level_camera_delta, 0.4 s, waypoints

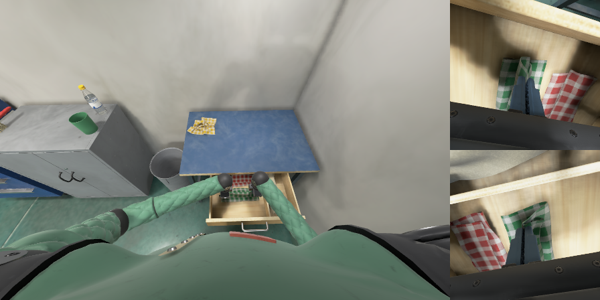R 185 937 345, 0 100 5, 5 5 -100, 2. L -3 937 335, 0 100 5, -5 -5 100, 2. Base. Camera 1655, 0 81 58, 100 0 0

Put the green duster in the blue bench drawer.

R502449473500500500498 L501450470500500500499 B500500500
